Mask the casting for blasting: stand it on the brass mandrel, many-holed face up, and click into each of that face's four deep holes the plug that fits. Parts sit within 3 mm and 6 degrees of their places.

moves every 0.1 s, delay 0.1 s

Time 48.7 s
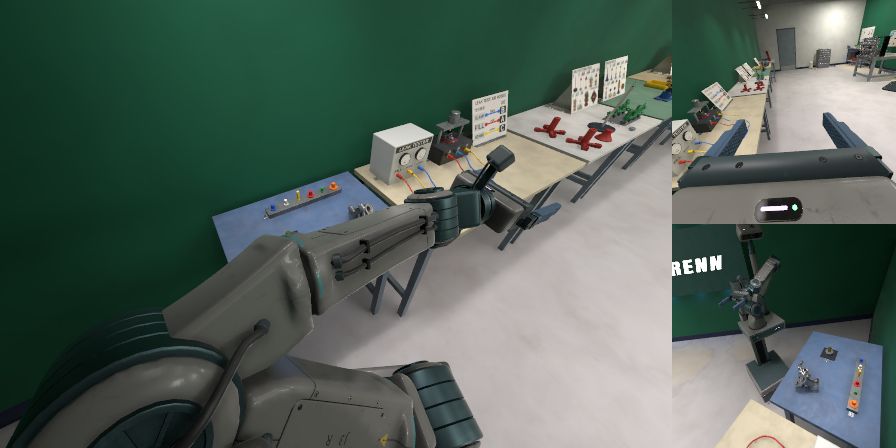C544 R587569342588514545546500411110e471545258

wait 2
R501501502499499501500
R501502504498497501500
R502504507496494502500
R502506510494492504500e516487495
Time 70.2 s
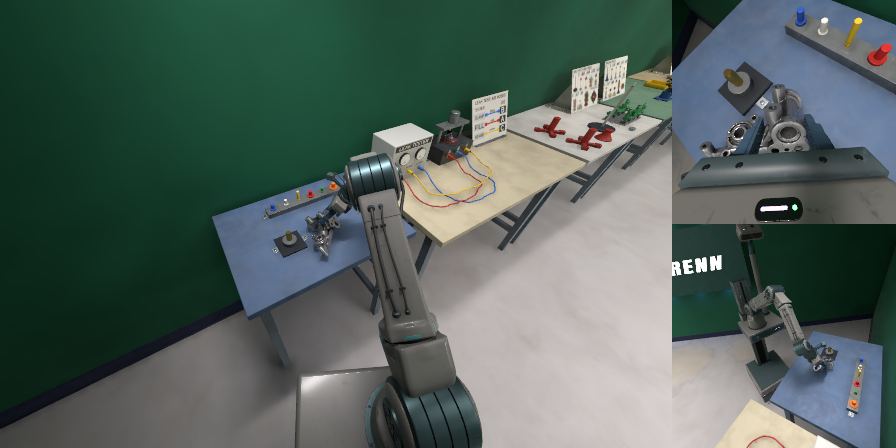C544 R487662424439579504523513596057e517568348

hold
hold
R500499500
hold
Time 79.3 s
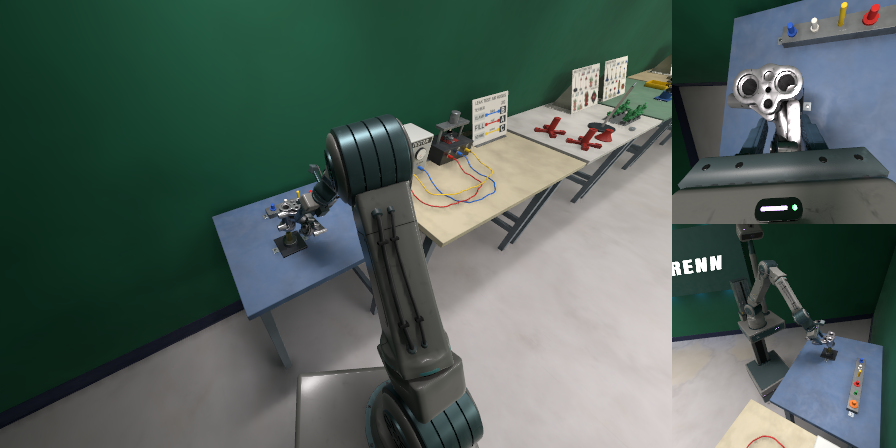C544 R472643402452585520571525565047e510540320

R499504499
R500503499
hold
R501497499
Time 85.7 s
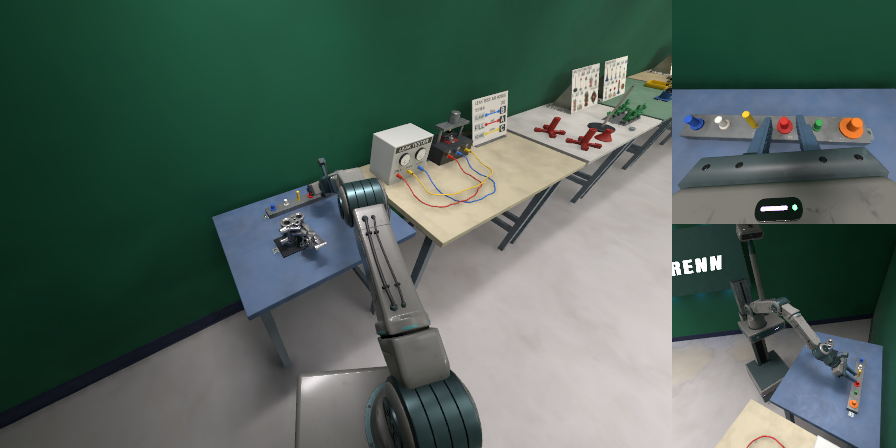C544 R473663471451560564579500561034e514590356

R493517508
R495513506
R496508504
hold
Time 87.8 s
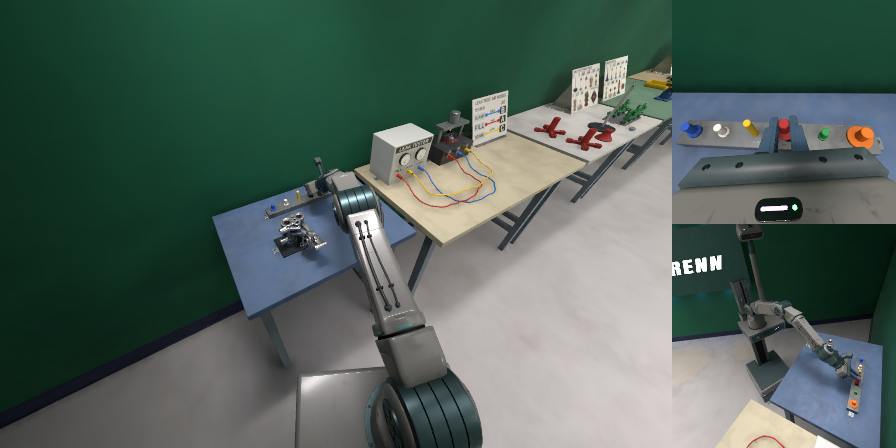C544 R469658471450560563578500562015e512587355

R492471459500492500500e507447481
R490477451500491500500
R489479447500489500500
R489481446500489500500
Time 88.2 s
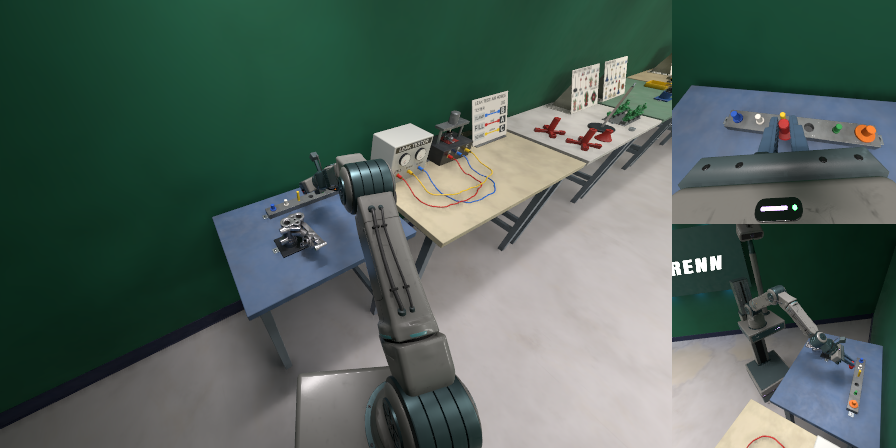C544 R465646449441559556569499573015e516566346

R489481446500489501500
R488481446499489501500
R489481446499489500500
R489482446500489500500
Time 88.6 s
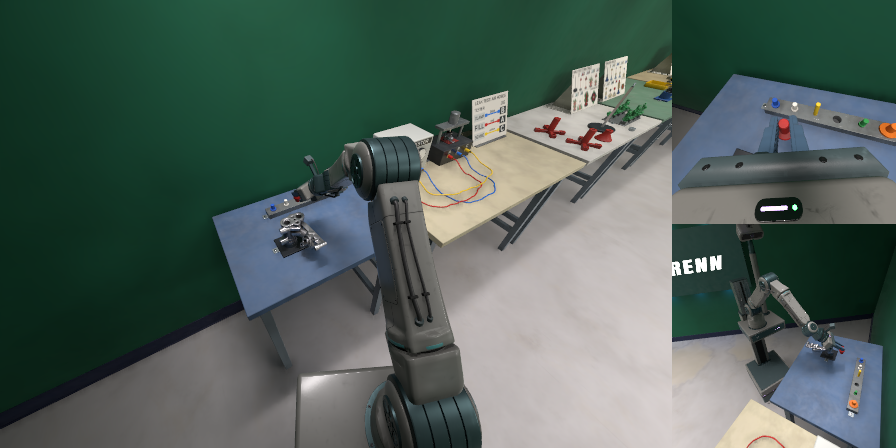C544 R461639429434559547558500581015e521551336

R489482448500489500500
R490485455500490501500
R492490463500492500500
R495501474499495500500e498493489
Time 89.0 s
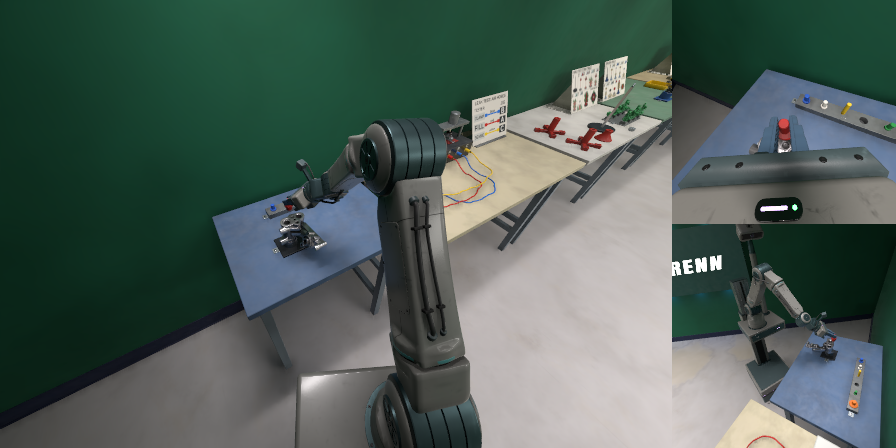C544 R457633410428558539547500588015e523541326

R496510483499496500500
R498514491
R500512498
hold
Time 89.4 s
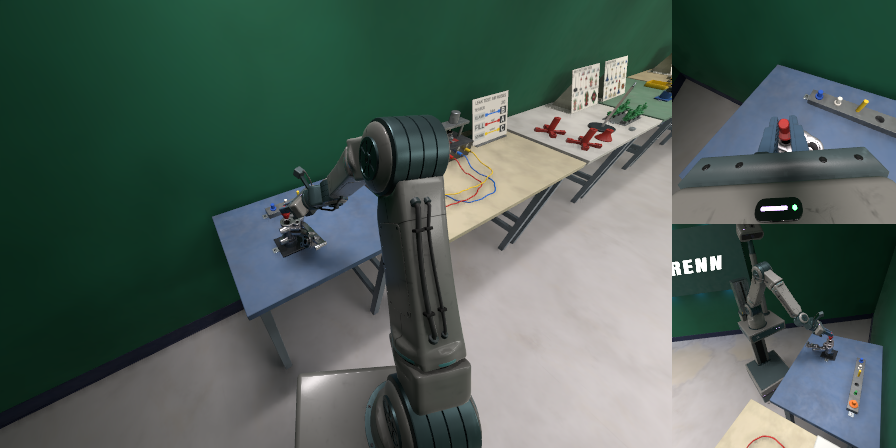C544 R456638405427559535544500590015e522541326

R499502500
hold
hold
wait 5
R500505500
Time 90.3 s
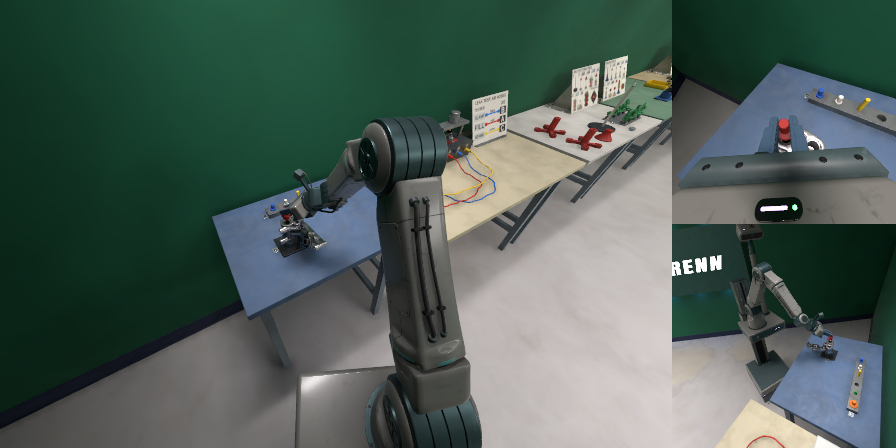C544 R456638405427558536544500590015e522542326

R500509500
R499511500
R499509500
R500509500
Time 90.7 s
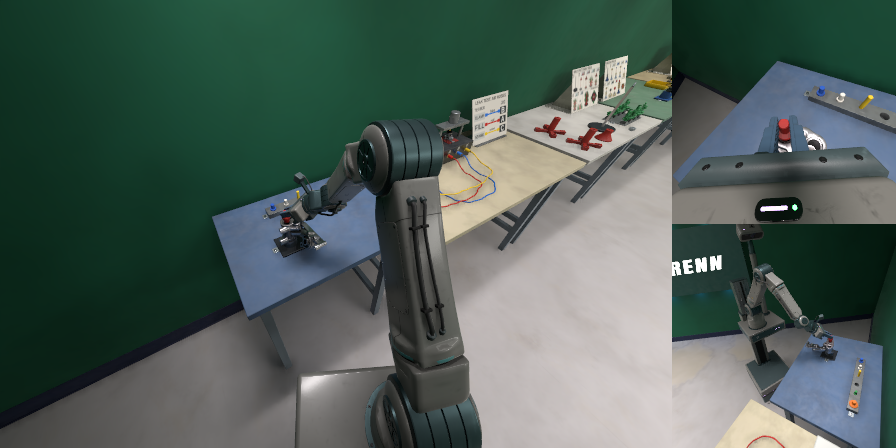C544 R456642405427559535544500590015e522544329

R500509500
R500510500
R501512500
R501510500
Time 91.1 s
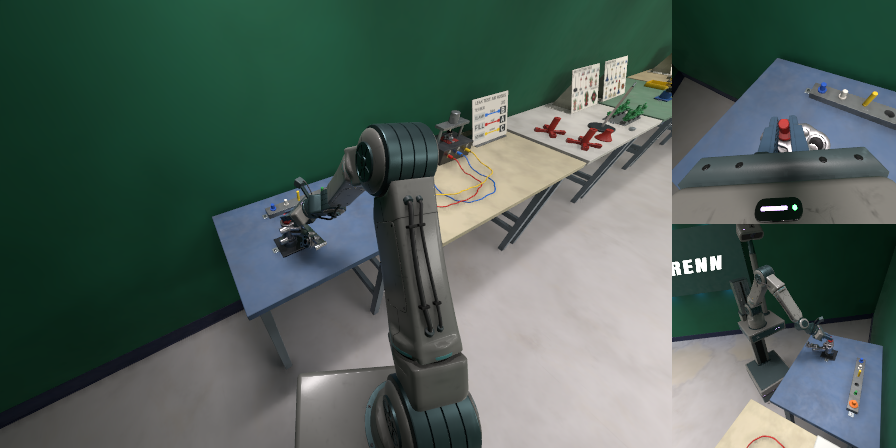C544 R456646405427558535544500590015e521546331

R501506500
hold
R501504500
R501501500
R501498500
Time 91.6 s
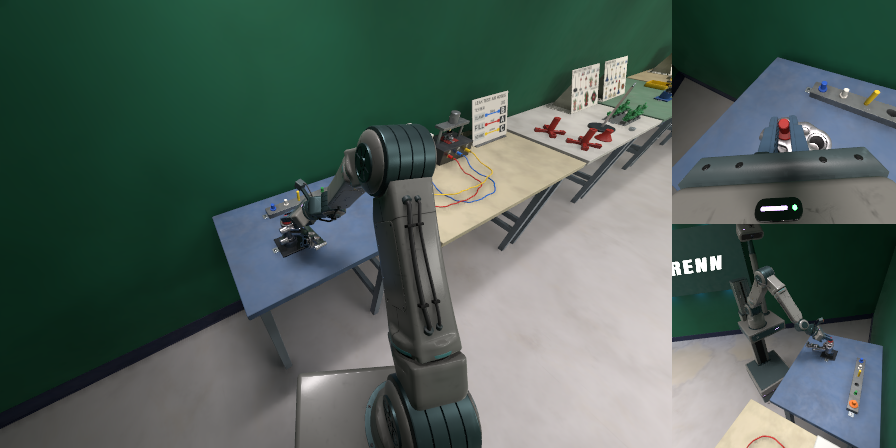C544 R455646406427558535544501590015e521546331

R501497500
hold
hold
R501497500501500500510
R501497500501500500508
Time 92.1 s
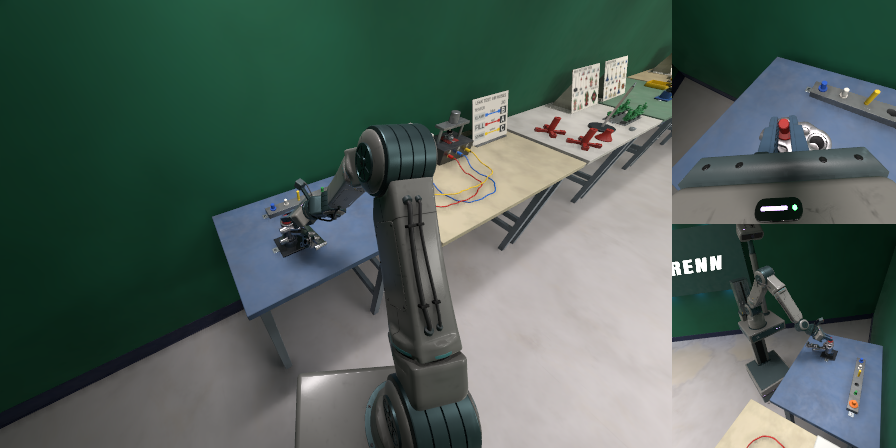C544 R456646406427558536544500590025e522546331

hold
hold
R501496499
R502487499
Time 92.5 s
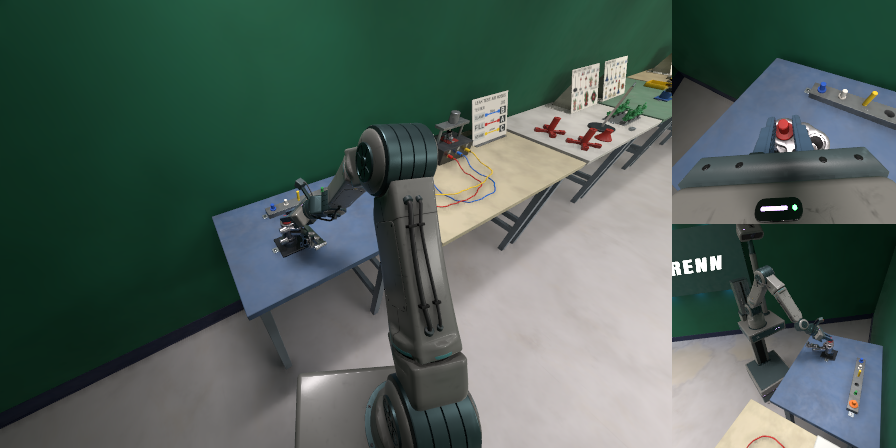C544 R456645405427558536544500590023e522545330

R502479500
R501477502
R498486510499501500511
R491501520499502499500
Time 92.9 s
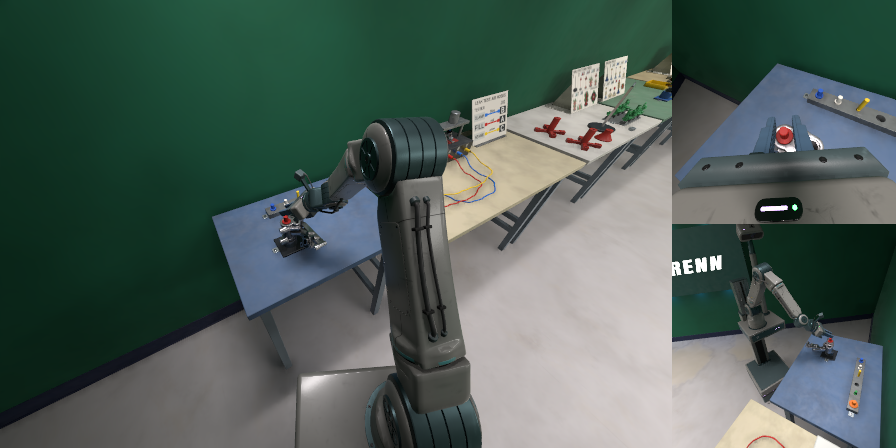C544 R456637407427558536544500590023e522542327

R484516532
R480524540500502499500
R479528544500503499500
R478529545500503499500
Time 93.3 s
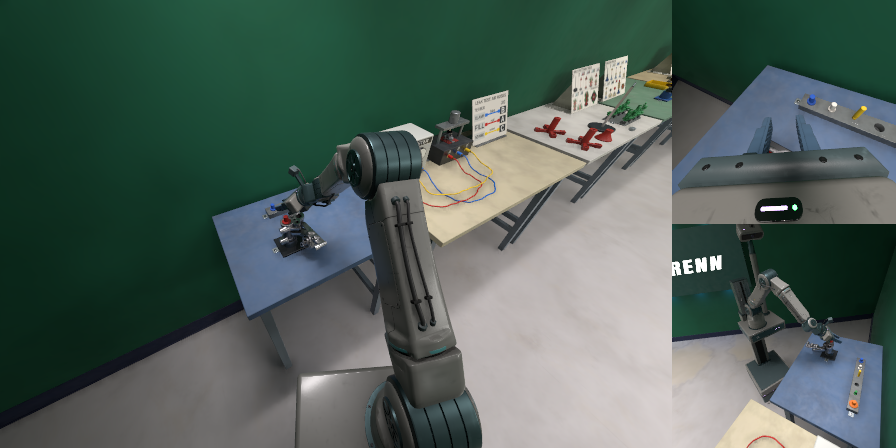C544 R448645422429560537547500588034e516554338

R478529545500502499500
R479528544500502499500
R481525539500503499500
R484520532
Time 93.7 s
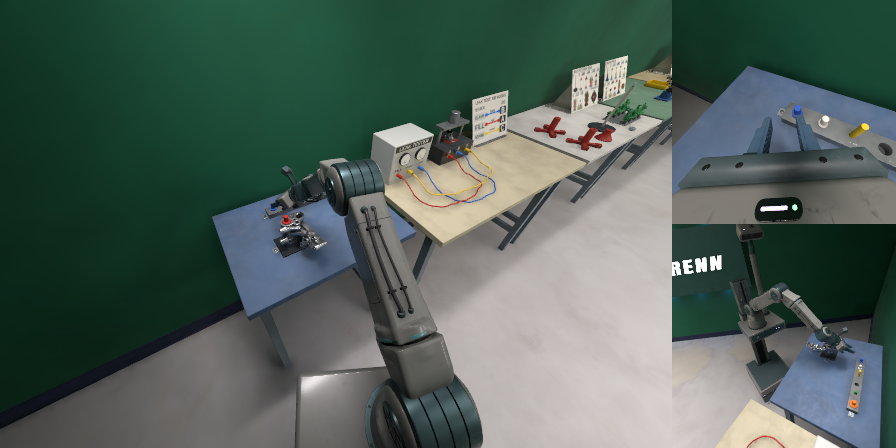C544 R440657440431561539549500587034e507574348

R488514523
R493509515500501500500
R496505508
hold
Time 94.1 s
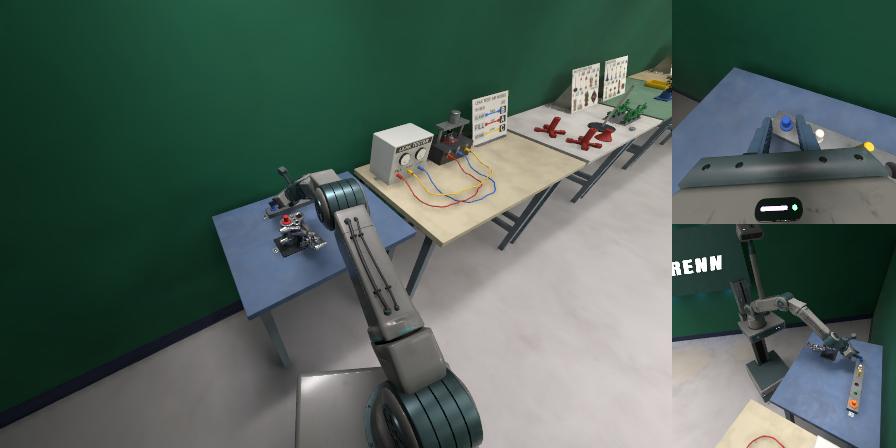C544 R436661447432562540550500586034e502584351

R500501501
hold
hold
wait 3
R497506502
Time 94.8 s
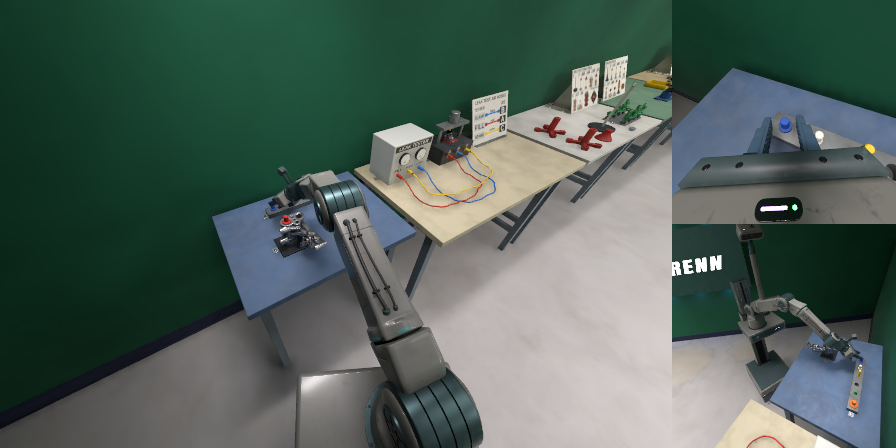C544 R436662448432561540551500586034e502585351

R494513504
R491518505
R491518505
R493513504
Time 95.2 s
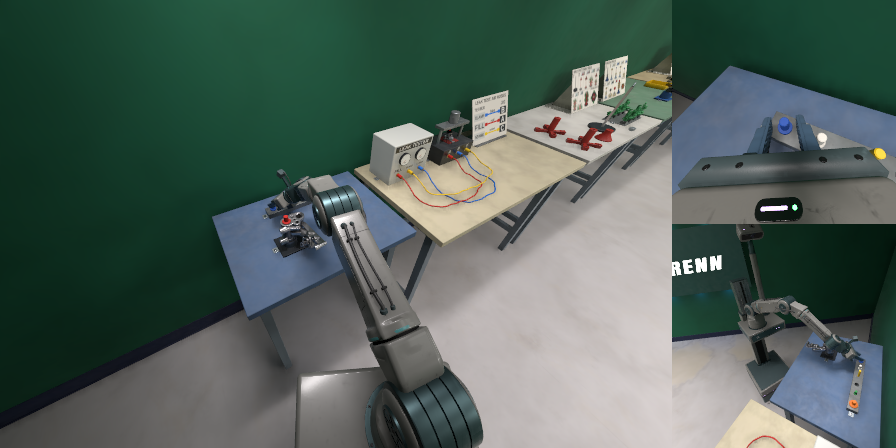C544 R433667449432562540550500586034e500593352

R496508503
R498503501
hold
hold
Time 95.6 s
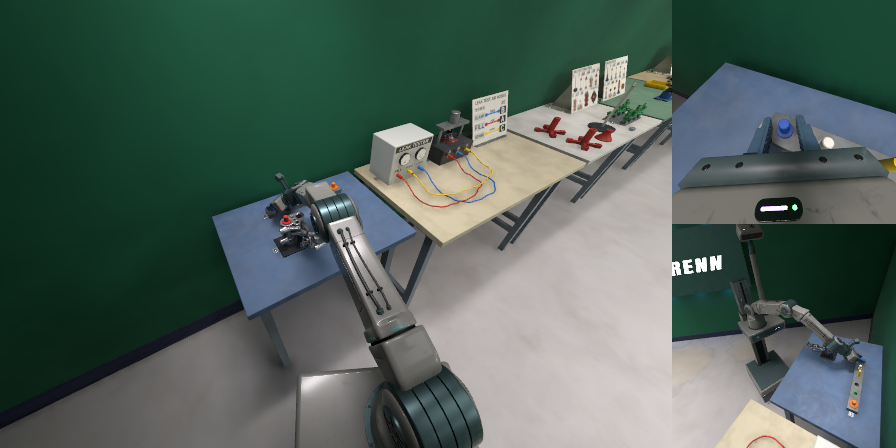C544 R431670450432561540551500586034e499596353

R501500500500501500466
hold
R500500500
hold
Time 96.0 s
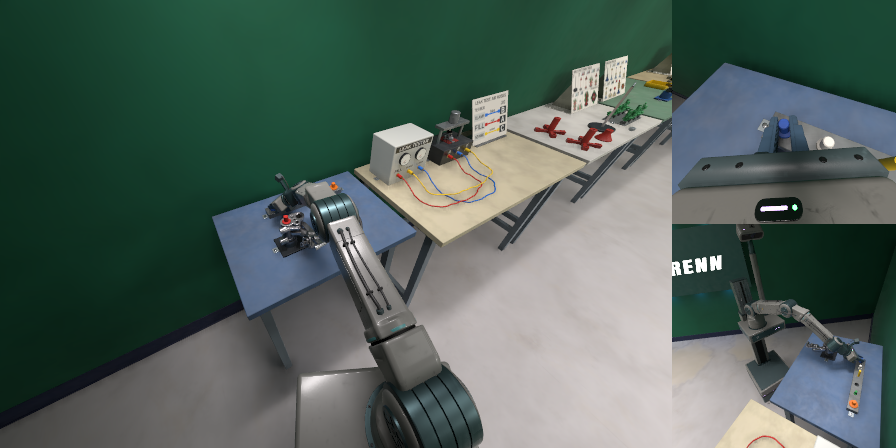C544 R431670450432561540551500586015e499595353

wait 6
R500491500
R501480500
R504466496
R509459490500501500500
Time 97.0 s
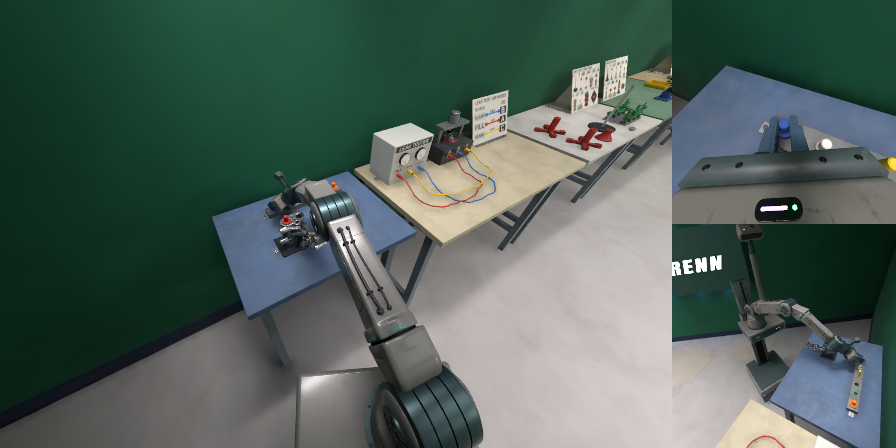C544 R432665450432561541551500586015e500590351

R518459482500502501500e510447484
R526466473500503501500e517443480
R531473468500504500500e523444478
R533476465500504500500
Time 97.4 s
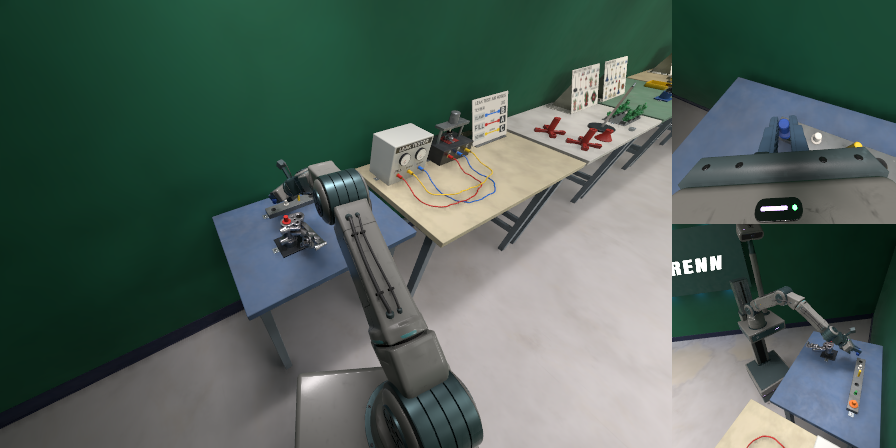C544 R440650442433560543555500584015e507567344

R534476464499504500500
R534477464499505500500
R532478465500505500500
R530480467500504500500
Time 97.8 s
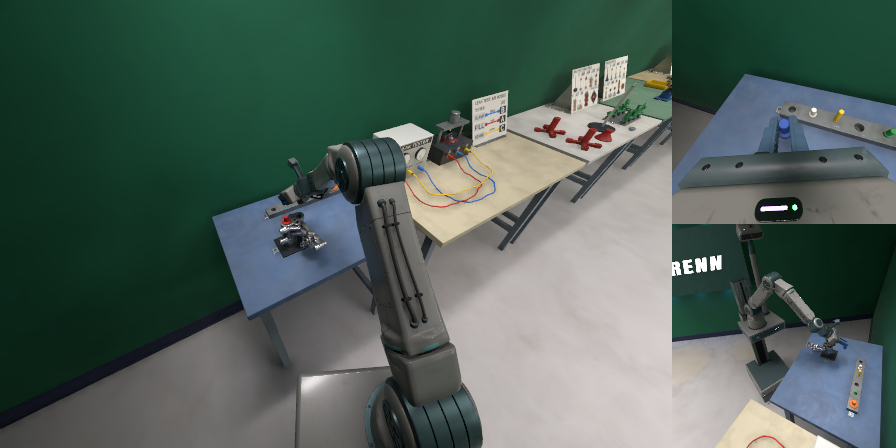C544 R454640427436560548560500580015e518548333

R527483472499503500500
R522489477499502500500
R515500484500502500500
R509510490
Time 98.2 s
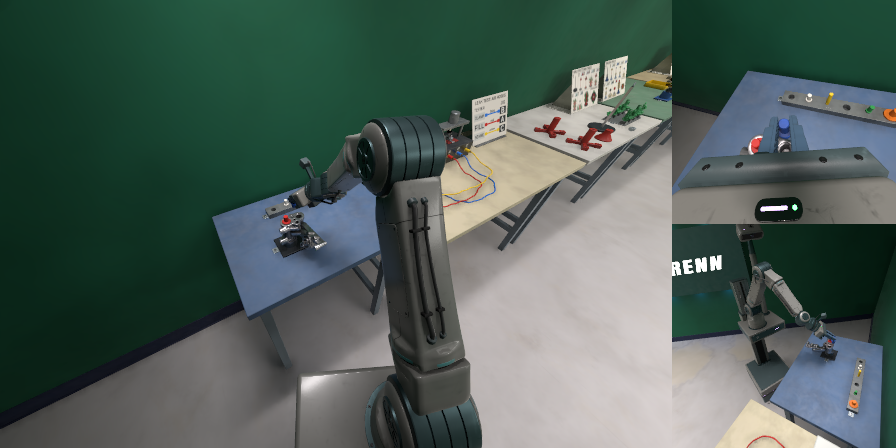C544 R464633416438560551564501577015e522540324

R504513496
R502511499
R501506500
hold
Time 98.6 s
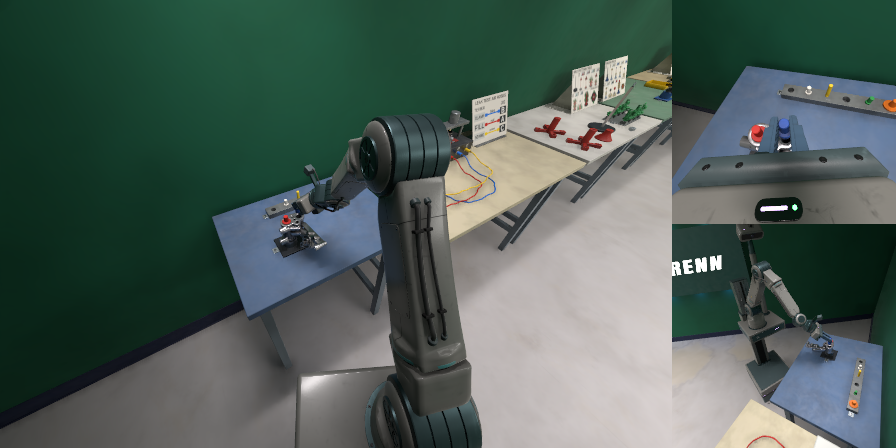C544 R466638414439560551564500577015e522541325

hold
hold
hold
R500500500
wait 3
R500505500
R499509500
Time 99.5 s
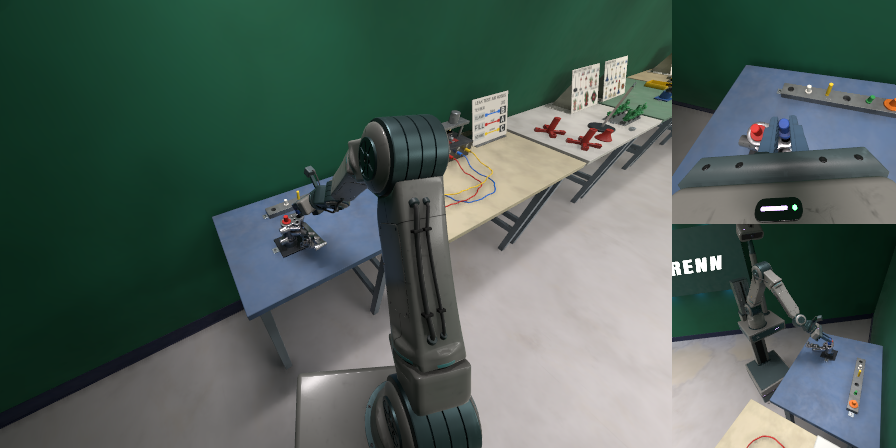C544 R466639414439560551564500577015e522541326

R499511500
R500509499
R500508499
R499509500
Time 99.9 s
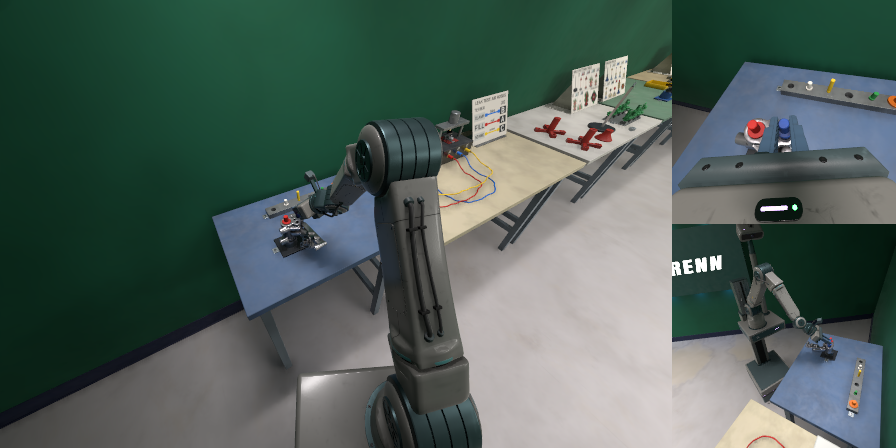C544 R465643414439560551564500576015e521543328

R499511500
R500511500
R500509500
R500507500
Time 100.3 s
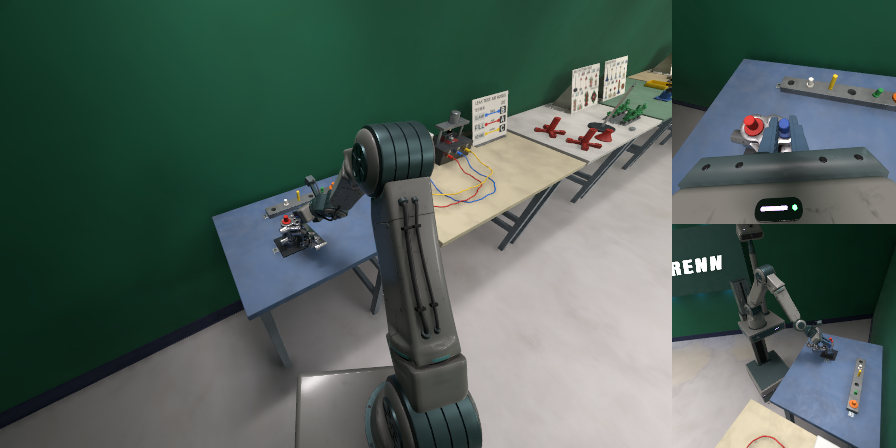C544 R465647414438560552564500576015e520545330

R500506499
R500505499
R500502499
R500499499
R500498499
